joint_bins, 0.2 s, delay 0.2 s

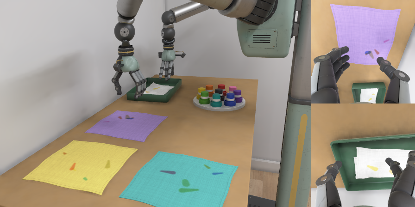R joints 98 38 -113 91 -72 6 45, 561 -240 78, -1 0 -100, -16 99 0, 111, tips 0 -64 145, 23 102 129, 0 64 147, -23 102 129. L joints 115 45 -126 107 -69 11 -29, 511 277 132, 0 1 -100, 100 4 0, 69, tips 0 44 145, 23 -43 146, 0 -42 146, -23 -43 147. Torso joints 749. Base. Camera -53 1169 443, 42 -84 -33, -90 -44 -4

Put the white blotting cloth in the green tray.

127 128 128 129 129 127 129 174 128 130 127 128 128 128 128 122 128 128 128 128 128 128 128 128 128 128 128 140 128 128 128 128 128 128 128 128 128 128 128 128 128 128 128 128
